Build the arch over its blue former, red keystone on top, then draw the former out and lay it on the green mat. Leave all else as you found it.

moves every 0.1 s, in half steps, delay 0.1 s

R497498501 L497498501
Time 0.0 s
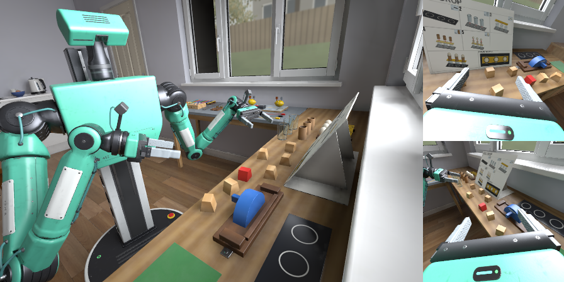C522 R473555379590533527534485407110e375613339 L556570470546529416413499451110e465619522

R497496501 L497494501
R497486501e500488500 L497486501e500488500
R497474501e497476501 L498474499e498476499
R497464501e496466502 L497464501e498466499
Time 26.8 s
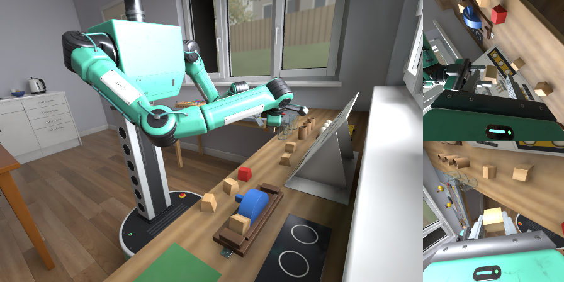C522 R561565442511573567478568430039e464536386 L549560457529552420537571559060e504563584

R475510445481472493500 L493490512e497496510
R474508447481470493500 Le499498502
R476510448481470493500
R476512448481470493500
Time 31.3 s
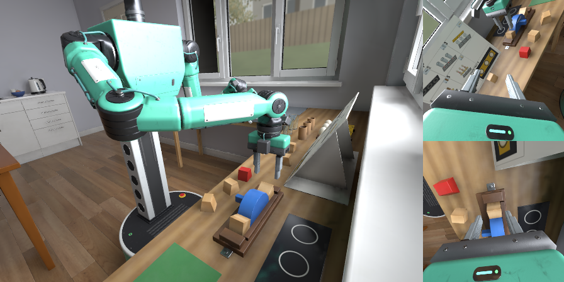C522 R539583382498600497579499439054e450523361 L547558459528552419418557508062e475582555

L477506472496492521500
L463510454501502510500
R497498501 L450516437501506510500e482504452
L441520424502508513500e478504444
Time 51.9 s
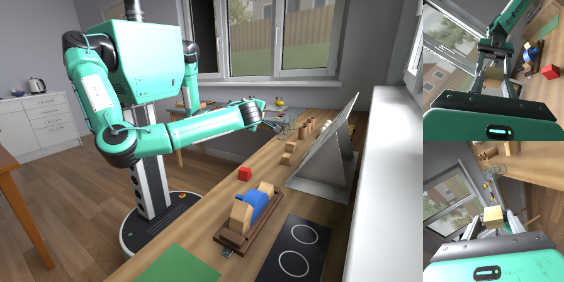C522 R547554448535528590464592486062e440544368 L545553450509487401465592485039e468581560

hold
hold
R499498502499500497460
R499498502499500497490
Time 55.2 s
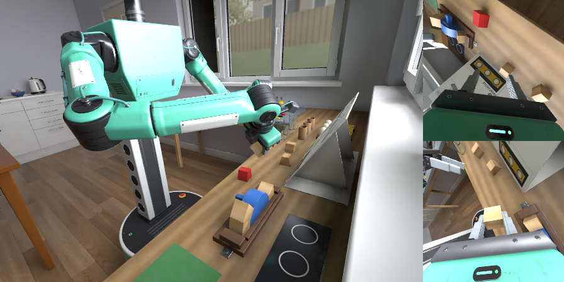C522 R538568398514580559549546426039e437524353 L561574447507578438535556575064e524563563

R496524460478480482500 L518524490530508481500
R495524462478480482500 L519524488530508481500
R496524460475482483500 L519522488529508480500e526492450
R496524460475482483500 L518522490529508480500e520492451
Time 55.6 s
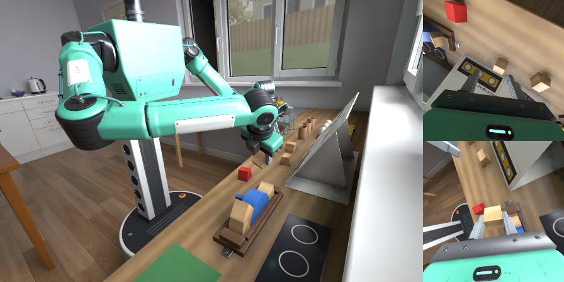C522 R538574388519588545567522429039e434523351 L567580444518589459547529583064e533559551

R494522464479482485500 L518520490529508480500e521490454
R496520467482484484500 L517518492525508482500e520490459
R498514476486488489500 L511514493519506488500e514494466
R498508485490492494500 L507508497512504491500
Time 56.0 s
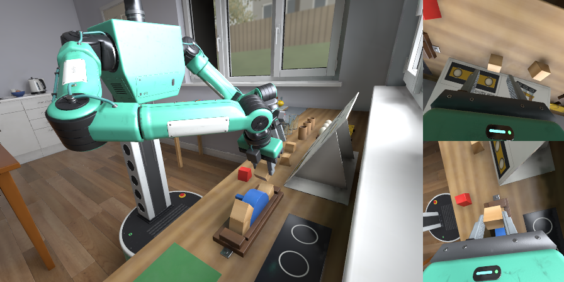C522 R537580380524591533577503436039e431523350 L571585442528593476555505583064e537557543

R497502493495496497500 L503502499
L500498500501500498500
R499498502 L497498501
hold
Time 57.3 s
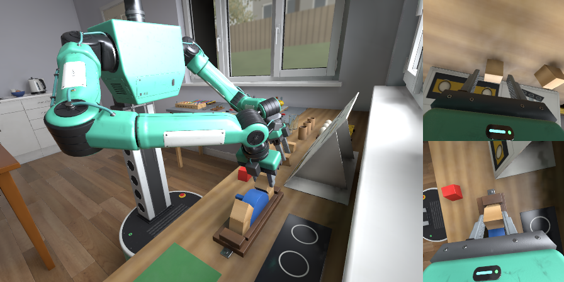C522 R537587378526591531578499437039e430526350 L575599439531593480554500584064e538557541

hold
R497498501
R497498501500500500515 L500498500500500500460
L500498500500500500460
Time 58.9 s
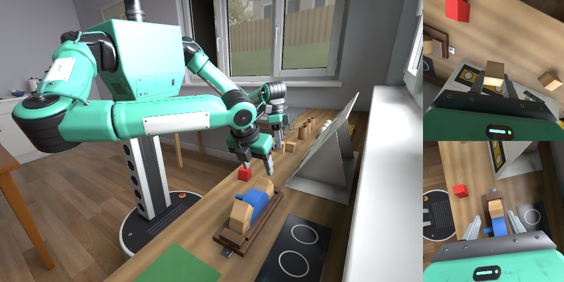C522 R530571376534589530575494434062e419520344 L563581430504597478539519590039e539556529

R471466525504512479500 L451466468495486535500e506490466
R473470526504512479500 L451468468495486535500
R473472526503510480500 L451470468495486535500
R472476527503510480500 L451472468495486535500
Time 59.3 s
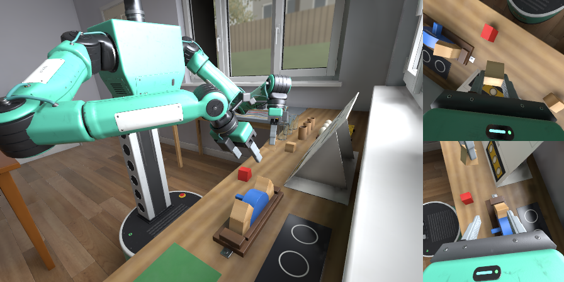C522 R524565381550582528567484428062e406521341 L552574422481595474523530593039e539555521

R473476526504512479500 L451472468495486535500e497498475
R473478526504512479500 L451474468494486534500e496498479
R472480527501510479500 L453474469494486534500e485508475
R472482527501510479500 L451478468495486535500e474518470
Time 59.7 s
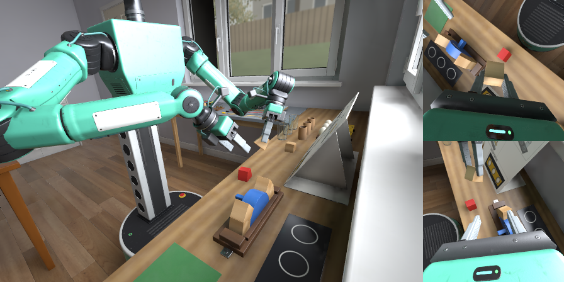C522 R518560385563573525559476423062e397522341 L543569416463587468506537593039e538556517

R473484526503512480500 L453478466495486535500e470520468
R474488524503510480500 L454480467495484535500
R474488524503510480500 L454482467495484535500
R478488521503508483500 L454480467495486535500
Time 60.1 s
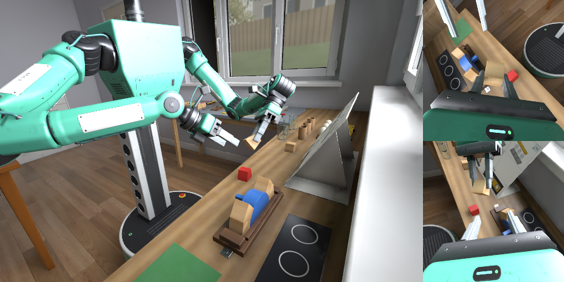C522 R512557391577561520547469417062e384526343 L531565407443571459483539590039e530561510

R482492517501506487500 L454480467494486534500
R487494513501506491500 L458482470495486532500e458522477
R491494511501504494500 L463484473496488530500e459520480
L470486480495490523500e470514484
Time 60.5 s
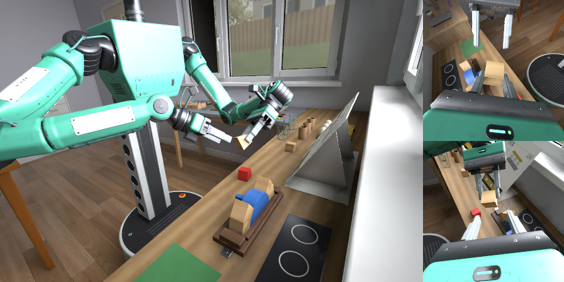C522 R509556393582555518541466415062e379529346 L522561400432554450464536586039e521566505

L479492488498494515500e480508490
L490494497
L497496501499498502500
hold
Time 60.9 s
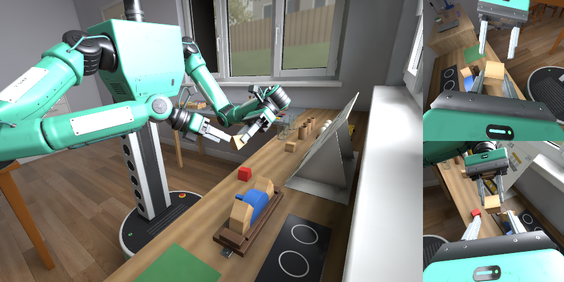C522 R509556393582555518541466415062e379529346 L519560398430549447459534585039e518567505

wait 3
L501498503
hold
hold
R511504505498500499500 L500498504
R524512507
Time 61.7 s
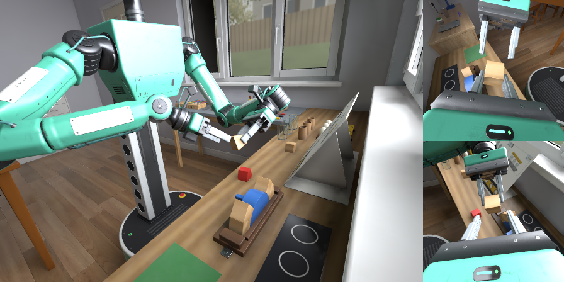C522 R509556393582555518541466415062e379529346 L520560398431549447459534585039e518567505

R536522510 L501498503
R542524512
R536520510
R524514507
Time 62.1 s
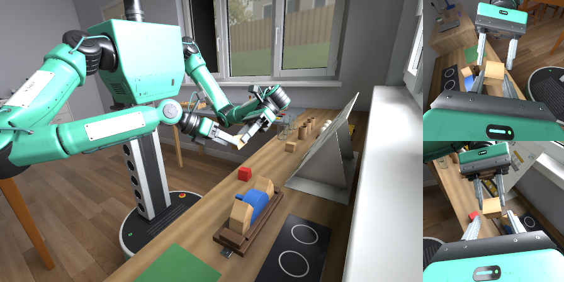C522 R516560395582554517541466415062e386535348 L520560398431549447459534585039e518567505

hold
R501500503
R501498503501500498460
R501498503501500498460
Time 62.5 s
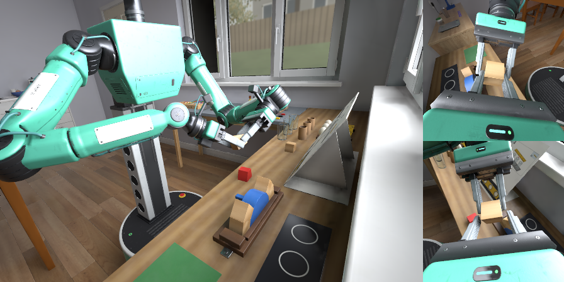C522 R519563396582554517541466415062e389537349 L520560398431549447459534585039e518567505

R499498502500500500460
R499498502498500499460
L501498503500500500519
hold
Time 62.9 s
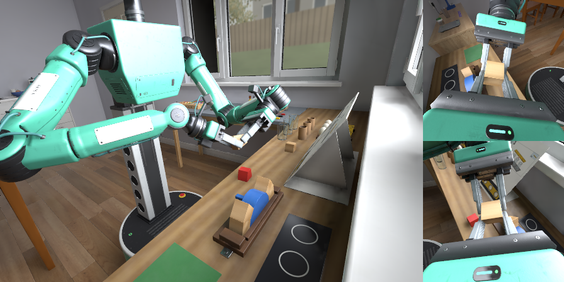C522 R519563396583554517540466415039e388537349 L520560398431549447459534585039e518567505

hold
hold
R496496502 L500498504
R486488501e494484491 L508492510
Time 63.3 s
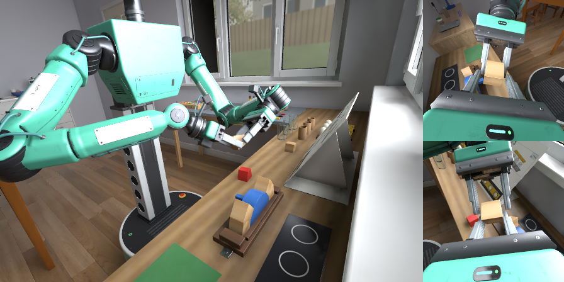C522 R519563396583554517540465415039e388537349 L520560398431549447459534585058e518567505

R473480495499500502500 L521482520
R462474486498500508500 L540474534
R459474480493498515500 L555472548503498499506e531488519
R479488473488496523500 L564484560505494499500e530490532
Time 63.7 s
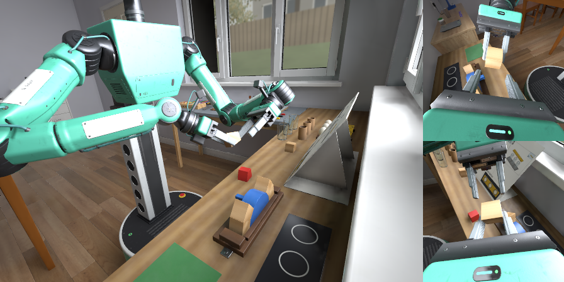C522 R512558392579559516542466416039e383529345 L528555405431549447458533585061e523565508

R500504469487496529500 L569502568510490499500e528494547
R511508467485496533500 L570514573512488500500e524496552
R510508469483496532500 L567520574513486501500e521496555
R508508467483494532500 L566520573514486499500e530486565
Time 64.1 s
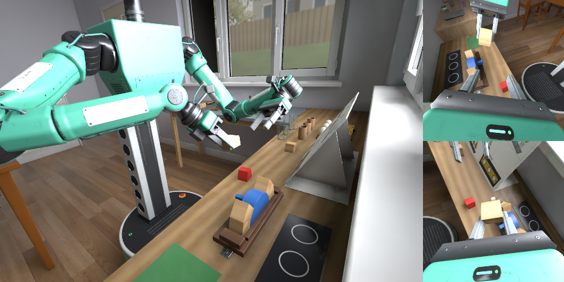C522 R513559386566575512552467421039e390524342 L542557418435553445452527583064e527565517

R506510466485494533500 L566522573513486498500e540478573
R506512466485496533500 L567524571513486498500
R506512466484496530500 L567528571513486501500
R506514466484496530500 L565528570513486501500
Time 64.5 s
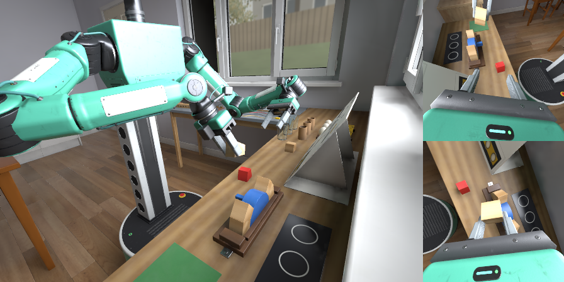C522 R514562378545589504562472427039e402518340 L556562434442559444443519580064e533561532

R506516466483496532500 L563532569513486498500e509488543
R506520466483496532500 L563534569513486498500e508488537
R507520465486496531500 L563536569513486498500e510486537
R506522464486496531500 L562538568513486498500e511484535
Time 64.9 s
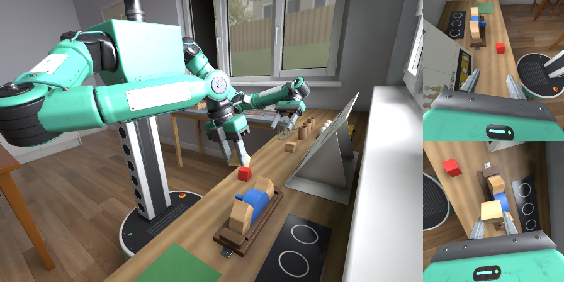C522 R516567369519598493571481432039e418514342 L573571451448565444434511574064e536558545

R505524465483496532500 L562540568513486498500e510484530
R505524465483496532500 L562540568513488498500e510484525
R506522464484496530500 L560540567513488498500e513484522
R505522465485496528500 L556538562513488498500
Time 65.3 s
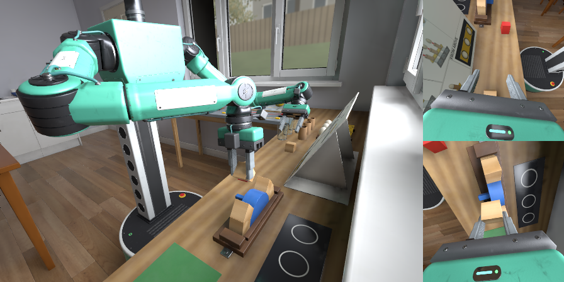C522 R518573362496598482576492436039e431512345 L587581466454571446427504568064e538555552

R504518470487496525500 L548534555512488500500
R504512479490496520500 L536524541507490500500
R501508487493498512500 L524514526505494499500
R498502492 L511506513
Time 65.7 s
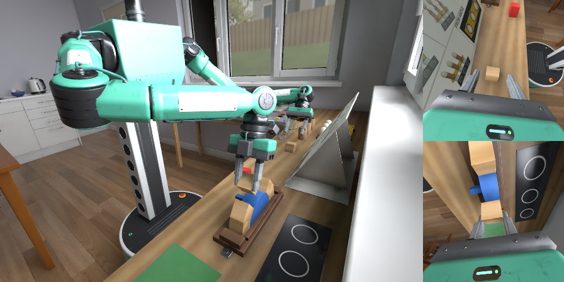C522 R519576357481595474579499438039e439511349 L596587475458574447422500562064e540552555

R498498496499500502500
hold
hold
hold
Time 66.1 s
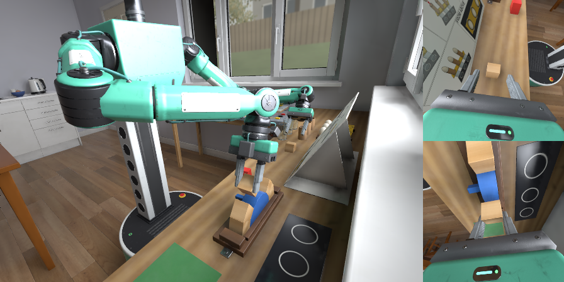C522 R519576356480594473579499438039e440511349 L596587476458574448422500562064e540551555

hold
R496500500 L495496497
hold
hold
R498498499
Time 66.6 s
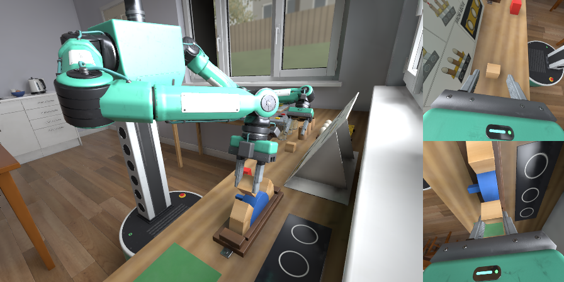C522 R519576356480594473579499438039e440511349 L596587476458574448422500562064e540552555

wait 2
R497508498 L491512492
R495518497 L483530485
R493524496502500501500 L477546479
R492524493 L477552477e484522476
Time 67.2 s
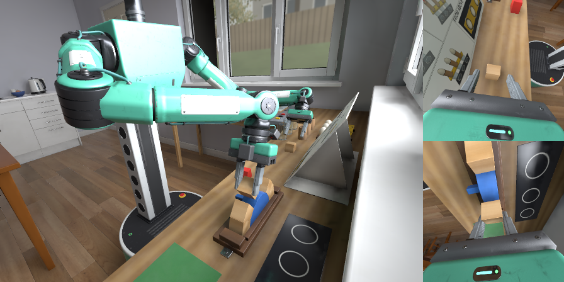C522 R519578356480594473579499438039e440512350 L594590474458574448422500563064e539553554

R493520496 L481544481
R495512497 L487528487
R497504498 L492510493
L497502498
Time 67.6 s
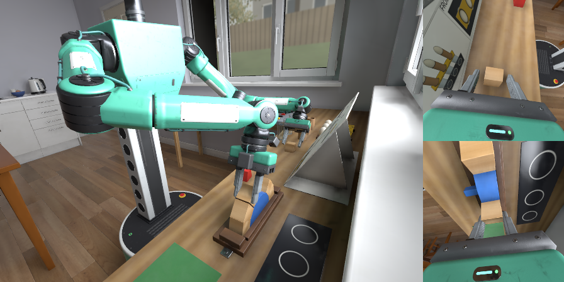C522 R518583354479594474579500438039e439514350 L591600470458574448422500563064e536557551

R497498501
R497498501500500500515 L499498502501500498460
L497496501501500498460
L497496501500500500460
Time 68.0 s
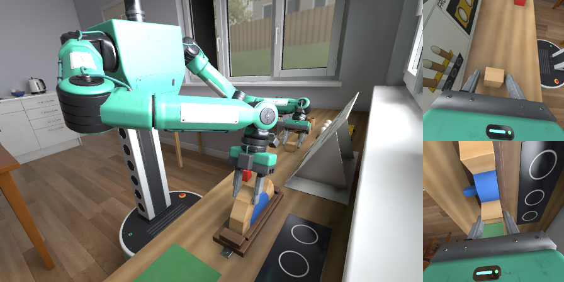C522 R518583354479594474579500438054e439514350 L591601470458575448422500563039e536557551

L497498501500500500461
R499496502 L498496499
R501482505 L498484499
R505462510 L498468499
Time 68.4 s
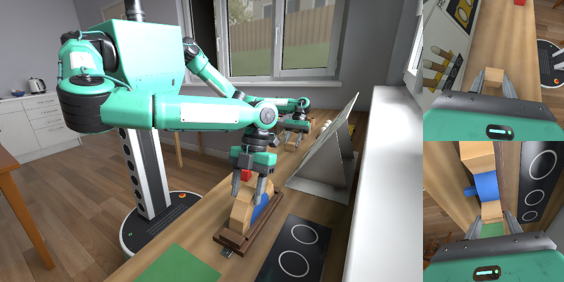C522 R518582355479594474579500438054e439513350 L591600469458575448422500563039e536556551

R510438518502500497500 L493448496499500502500
R509422527509502494508 L483434490496500502500
R502436532517502487500 L464436474494500506500e494506494
R492460533525502482500 L445446455491498511500
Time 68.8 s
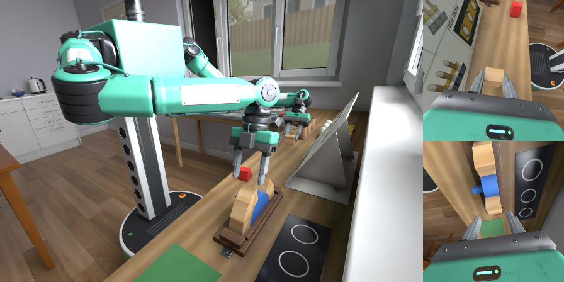C522 R521568361485597480578500438062e438508348 L587587467457573446422500562039e536556553

R485476528530502481500 L434452443490500513500
R485480528531504479500 L432456442488500512500
R486480531532504478500 L431460444487498513500e476526474
R486480534532502478500 L431460444489498514500e475526468
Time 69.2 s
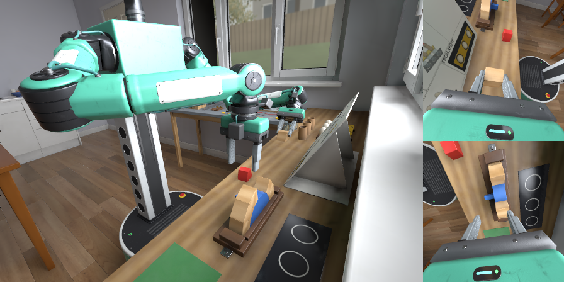C522 R518563367500600504577502436062e427511343 L573578454451563440421498562039e532561549

R486480531531502479500 L431460444489500514500e478524468
R486480531531502479500 L432462442487500513500e478522468
R487482532531502479500 L430464441487498513500e473524467
R487484532531504479500 L429466443487498513500e472524465
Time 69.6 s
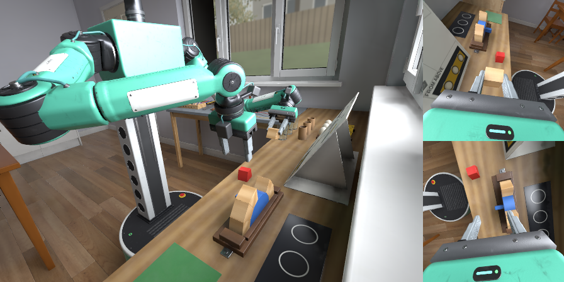C522 R516559373514596524577505436062e418514342 L560571443446554435421495561039e528565544

R486486531531504479500 L431468444489500514500e471522463
R486486531530502478500 L431470444490500513500e470520461
R486488531530502478500 L430472441488498512500e466522460
R486490531531502479500 L430474441487498513500e463522461
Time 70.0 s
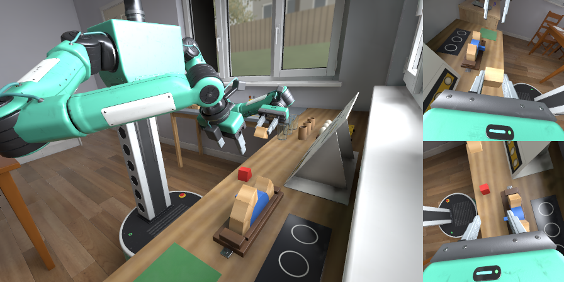C522 R512556381531583547577507436062e403521341 L543564428442541430421492561039e519571535

R487490529531502479500 L429474443487498513500e460520457
R487490529531502479500 L429478443487498513500
R486492531530504478500 L429478443487500513500
R486492531530504478500 L432478442487500513500
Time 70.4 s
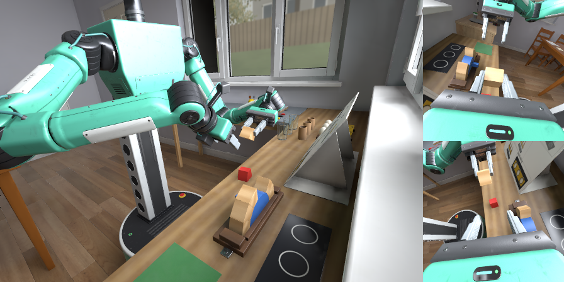C522 R509555387544563563577510437062e392528344 L527559415439528426422490562039e510576526

R486492527530502478500 L436480447490498513500e455514459
R487492525528500482500 L444484454491498511500e457512462
R490494520520502486500 L459488468492500509500e470508472
R493494515513502489500 L474490482494500506500
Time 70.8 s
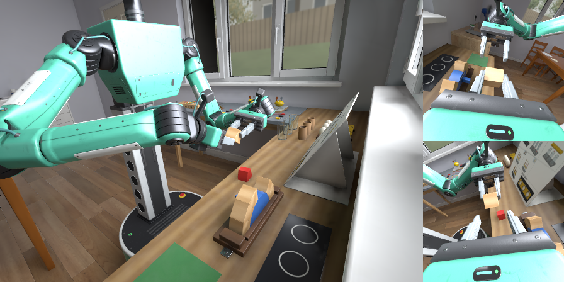C522 R507554391553543573577512438062e385535348 L515556404437518424422488562039e501578519

L488494493
hold
hold
hold
hold
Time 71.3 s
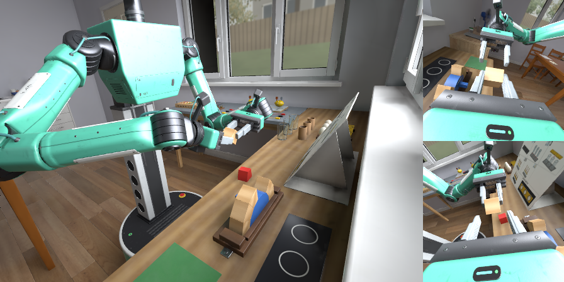C522 R506553392554540574577512438062e384536348 L514555403437517424422488562039e500578518

R500498504 L500498504
R500498507 L501498505
L501500505
hold
L501498503
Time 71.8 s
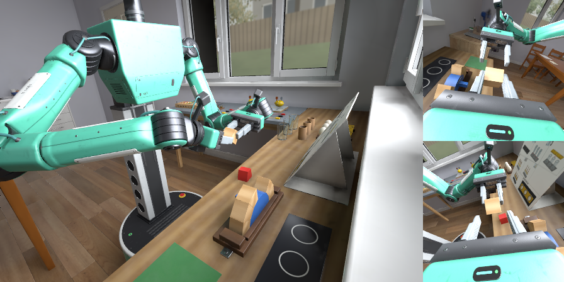C522 R507553393554540574577512438062e384536349 L514555403437517424422488562039e500578518

hold
R503500507
R510506515502498501500
R518512525
R525516536
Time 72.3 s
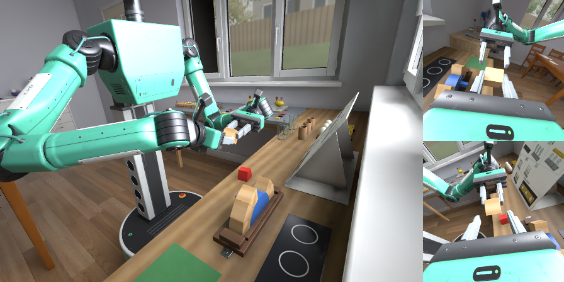C522 R509555395553540575578512439062e386538349 L514555403437517424422488562039e501578518

R525516539
R521512531
R511508521
R505504510
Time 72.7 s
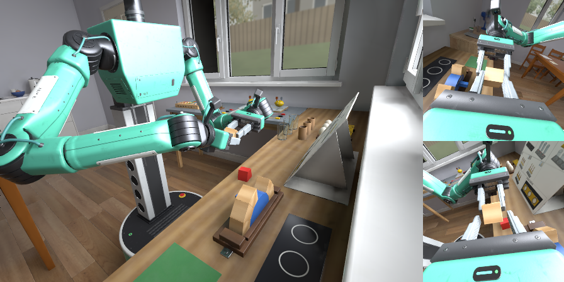C522 R513558402553540575578513439062e391541351 L514555403437517424422488562039e501578518

hold
R499498502
R499496502500500500460
R499498502500500500460
